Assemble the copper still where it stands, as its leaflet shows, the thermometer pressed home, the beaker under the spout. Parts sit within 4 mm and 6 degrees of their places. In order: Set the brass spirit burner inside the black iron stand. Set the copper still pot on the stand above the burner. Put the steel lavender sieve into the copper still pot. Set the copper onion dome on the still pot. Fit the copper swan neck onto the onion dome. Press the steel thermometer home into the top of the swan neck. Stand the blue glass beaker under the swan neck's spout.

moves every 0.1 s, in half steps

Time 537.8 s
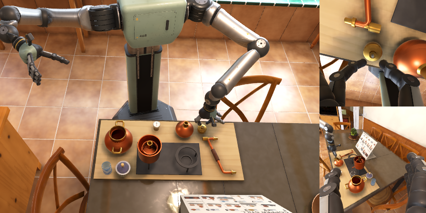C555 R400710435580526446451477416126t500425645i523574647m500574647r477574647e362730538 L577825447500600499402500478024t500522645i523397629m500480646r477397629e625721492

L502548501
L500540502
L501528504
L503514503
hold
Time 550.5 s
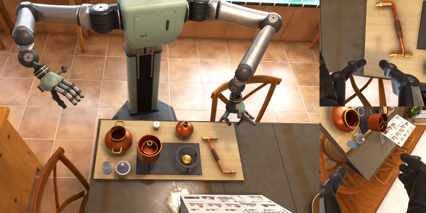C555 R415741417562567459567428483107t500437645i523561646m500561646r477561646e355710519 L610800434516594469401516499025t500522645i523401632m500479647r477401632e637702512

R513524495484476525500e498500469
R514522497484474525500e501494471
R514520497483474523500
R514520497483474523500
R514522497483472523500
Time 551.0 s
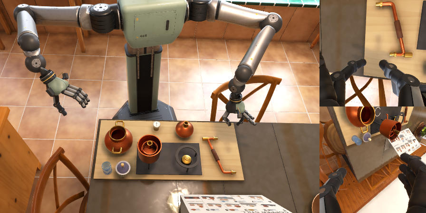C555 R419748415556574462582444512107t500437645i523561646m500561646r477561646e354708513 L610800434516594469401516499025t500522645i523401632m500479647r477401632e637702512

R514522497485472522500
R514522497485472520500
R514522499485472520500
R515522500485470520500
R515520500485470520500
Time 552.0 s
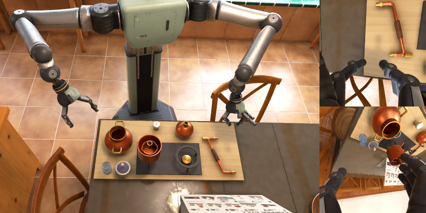C555 R426761413545584469573486567107t500437645i523561646m500561646r477561646e356706499 L611800434516594469401516499025t500522645i523401632m500479647r477401632e637702512

R509510502493482512500
hold
R501500504
hold
hold
hold
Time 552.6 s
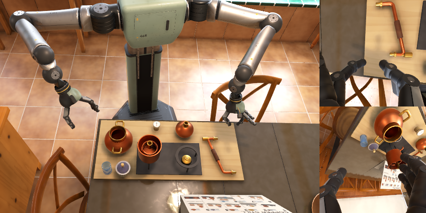C555 R427762413543585469570490571107t500437645i523561646m500561646r477561646e356705497 L610800434516594469401516499025t500522645i523401632m500479647r477401632e637702512

R501496504
hold
hold
hold
R507508502494486508500
R513516503489472515500
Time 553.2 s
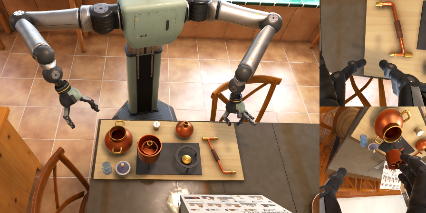C555 R427762413543585470567493574107t500437645i523561646m500561646r477561646e356705497 L610800434516594469401516499025t500522645i523401632m500479647r477401632e637702512

R515520502488468517500
R513520501488468517500
R513520503488468517500
R515520502488468517500
R515518502490468517500
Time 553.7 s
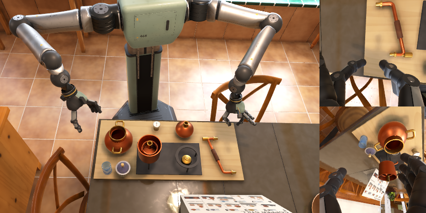C555 R431768413537589472541511590107t500437645i523561646m500561646r477561646e358706490 L610800434516594469401516499025t500522645i523401632m500479647r477401632e637702512

R513518503490466517500
R514518505490466517500
R514518505490468517500
R516518504490466517500
R516518504489466515500
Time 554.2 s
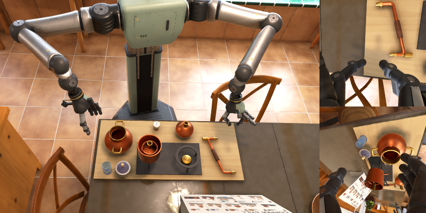C555 R435774413531592474508524597107t500437645i523561646m500561646r477561646e360707483 L611800434516594469401516499025t500522645i523401632m500479647r477401632e637702512

R516518506491466515500
R514518507491466515500
R516518506491466515500
R516516504491466515500
R516516506491466515500
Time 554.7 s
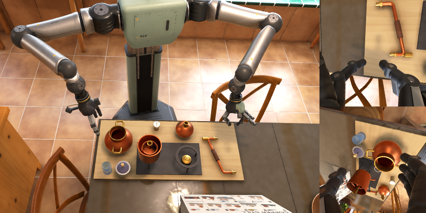C555 R439779414526594476474531591107t500437645i523561646m500561646r477561646e363708476 L611800434516594469401516499025t500522645i523401632m500479647r477401632e637702512

R514516507491464515500
R514516507491464515500e512500472
R516516506491464515500
R516516506491466515500
R517518508493466514500
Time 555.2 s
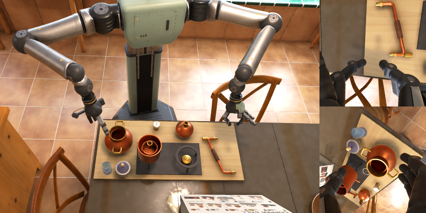C555 R443784416521595477441531574107t500437645i523561646m500561646r477561646e366709470 L611800434516594469401516499025t500522645i523401632m500479647r477401632e637702512

R517516508493466512500
R517514510493464512500
R515514511493464512500
R517514508493464514500
R517516508493464514500
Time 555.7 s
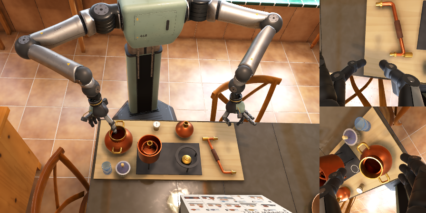C555 R447789417517596477417526548107t500437645i523561646m500561646r477561646e370711464 L611800434516594469401516499025t500522645i523401632m500479647r477401632e637702512

R517516510493464512500
R515514511495466512500e517498477
R517514510495464512500e520498474
R517512510495464512500e517508477 Le499498494
R517514512493464512500e517512479
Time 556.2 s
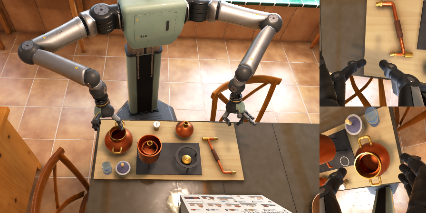C555 R452793419514596477403518516107t500437645i523561646m500561646r477561646e374712458 L611800434516594469401516499025t500522645i523401632m500479647r477401632e637702512

R517514510493464512500e517508479
R517514512495464512500e519504477
R519512512495464512500
R517512512495464512500
R517512512494466510500
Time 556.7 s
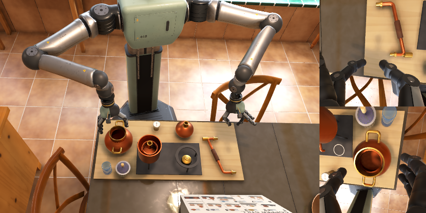C555 R457797422511596476402506481107t500437645i523561646m500561646r477561646e379714453 L611800434516594469401516499025t500522645i523401632m500479647r477401632e637702513

R516512513496470509500
R511508510496474507500
R508504506497484505500
R503502505499492502500
hold
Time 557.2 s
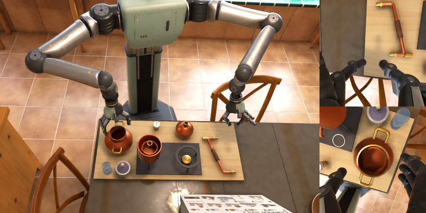C555 R460800424510596475408500462107t500437645i523561646m500561646r477561646e382715450 L611800434516594469401516499025t500522645i523401632m500479647r477401632e637702513

hold
hold
hold
R500508500
R500518498
R500534498502500500500
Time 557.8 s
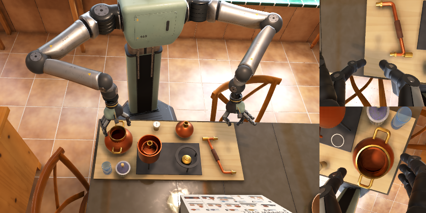C555 R460803423510596475408500462107t500437645i523561646m500561646r477561646e382716450 L611800434516594469401516499025t500522645i523401632m500479647r477401632e637702513

R501546498
R501544496501500498500
R501536498
R500524500
R500512500
